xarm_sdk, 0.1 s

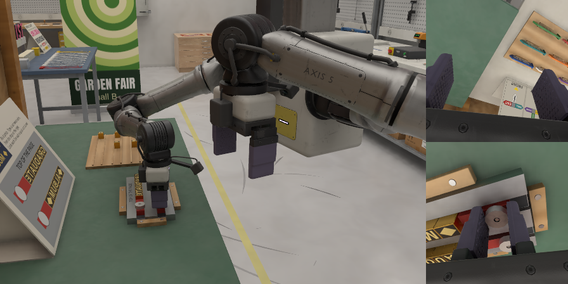R 364 -83 41, -1 0 -100, 41 91 0, 25. L 380 331 310, 0 0 -100, 0 100 0, 94. Base. Camera 706 846 551, -44 -83 -34, -88 47 0
right.set_servo_cartesian([364.3, -82.9, 41.4, -179.9, -0.4, 155.7])
right.set_gripper_position(225)
left.set_servo_cartesian([380.1, 331.0, 309.5, -180.0, 0.0, -180.0])
left.set_gripper_position(850)
base.move(0.0, 0.0, 0.0)

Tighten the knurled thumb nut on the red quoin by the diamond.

right.set_servo_cartesian([364.3, -82.9, 41.4, -179.9, -0.4, 153.8])
right.set_gripper_position(126)
left.set_servo_cartesian([380.2, 331.1, 309.7, -180.0, 0.0, -180.0])
base.move(0.0, 0.1, 0.0)
